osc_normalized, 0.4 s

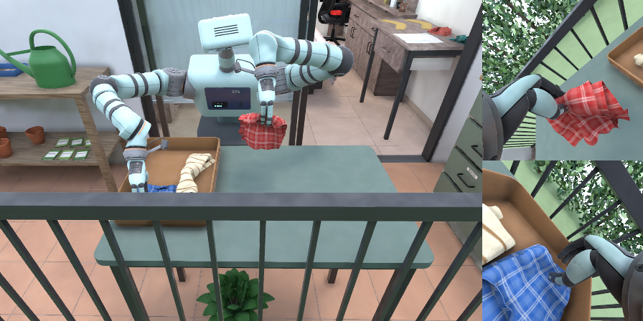R 727 -201 867, 11 1 -99, 99 11 11, 31, tips 13 18 104, 18 61 105, 3 61 105. L 589 141 1048, 0 0 -100, -98 -18 0, 0, tips 7 -39 101, 18 -43 104, 5 -50 107. Base. Camera 1354 116 1468, -81 -5 -59, -4 100 -2

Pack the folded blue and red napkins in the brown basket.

[-0.083, -0.023, 0.261, 0.067, 0.013, -0.104, 0.04, -0.001, -0.017, 0.000, 0.000, 0.019, 0.000, 0.000, 0.018, 0.000, 0.000, 0.000, 0.000, 0.000, 0.000, 0.000, 1.00, 0.000, 0.000, 0.000, 0.000, 0.000, 0.000, 0.000, 0.000, 0.000, 0.000, 0.000, 0.000]
